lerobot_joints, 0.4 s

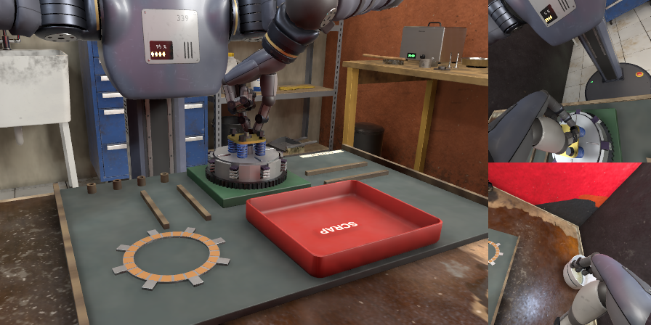R joints 107 70 -69 118 -103 106 -117, 461 -345 297, 0 0 -100, 92 -39 0, 96, tips 15 -12 123, 21 106 124, 4 106 125, -13 107 122, -28 104 102. L joints 103 28 -105 93 138 -78 -90, 429 57 107, 0 1 -100, 82 57 1, 0, tips 16 -37 124, 16 -57 125, 7 -44 66, -9 -40 58, -21 -40 52. Torso joints 529. Camera 1061 -232 268, -87 38 -31, 40 92 2
{"right_j1.pos": 107.3, "right_j2.pos": 70.2, "right_j3.pos": -69.3, "right_j4.pos": 117.9, "right_j5.pos": -102.8, "right_j6.pos": 105.9, "right_j7.pos": -116.9, "right_grip.pos": 100, "right_thumb_x.pos": 15.0, "right_thumb_y.pos": -12.0, "right_thumb_z.pos": 123.1, "right_index_x.pos": 21.1, "right_index_y.pos": 105.6, "right_index_z.pos": 124.2, "right_middle_x.pos": 4.0, "right_middle_y.pos": 106.3, "right_middle_z.pos": 125.3, "right_ring_x.pos": -12.5, "right_ring_y.pos": 106.7, "right_ring_z.pos": 121.6, "right_little_x.pos": -28.1, "right_little_y.pos": 104.4, "right_little_z.pos": 102.2, "left_j1.pos": 102.7, "left_j2.pos": 28.3, "left_j3.pos": -105.2, "left_j4.pos": 93.1, "left_j5.pos": 138.0, "left_j6.pos": -78.4, "left_j7.pos": -90.0, "left_grip.pos": 0, "left_thumb_x.pos": 15.9, "left_thumb_y.pos": -37.1, "left_thumb_z.pos": 124.1, "left_index_x.pos": 16.0, "left_index_y.pos": -56.9, "left_index_z.pos": 125.0, "left_middle_x.pos": 6.8, "left_middle_y.pos": -44.0, "left_middle_z.pos": 65.7, "left_ring_x.pos": -9.4, "left_ring_y.pos": -40.3, "left_ring_z.pos": 57.8, "left_little_x.pos": -21.1, "left_little_y.pos": -40.3, "left_little_z.pos": 52.5, "t1.pos": 529.4}

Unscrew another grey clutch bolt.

{"right_j1.pos": 107.3, "right_j2.pos": 70.2, "right_j3.pos": -69.4, "right_j4.pos": 117.8, "right_j5.pos": -102.9, "right_j6.pos": 105.8, "right_j7.pos": -117.0, "right_grip.pos": 100, "right_thumb_x.pos": 14.9, "right_thumb_y.pos": -12.0, "right_thumb_z.pos": 123.1, "right_index_x.pos": 21.1, "right_index_y.pos": 105.6, "right_index_z.pos": 124.2, "right_middle_x.pos": 3.9, "right_middle_y.pos": 106.3, "right_middle_z.pos": 125.3, "right_ring_x.pos": -12.6, "right_ring_y.pos": 106.7, "right_ring_z.pos": 121.6, "right_little_x.pos": -28.2, "right_little_y.pos": 104.3, "right_little_z.pos": 102.2, "left_j1.pos": 113.1, "left_j2.pos": 39.6, "left_j3.pos": -116.5, "left_j4.pos": 111.9, "left_j5.pos": 128.4, "left_j6.pos": -43.6, "left_j7.pos": -44.4, "left_grip.pos": 0, "left_thumb_x.pos": 16.6, "left_thumb_y.pos": -51.5, "left_thumb_z.pos": 119.0, "left_index_x.pos": 17.9, "left_index_y.pos": -44.2, "left_index_z.pos": 120.3, "left_middle_x.pos": 6.8, "left_middle_y.pos": -45.0, "left_middle_z.pos": 63.3, "left_ring_x.pos": -9.9, "left_ring_y.pos": -41.2, "left_ring_z.pos": 56.6, "left_little_x.pos": -20.9, "left_little_y.pos": -40.7, "left_little_z.pos": 51.9, "t1.pos": 529.0}
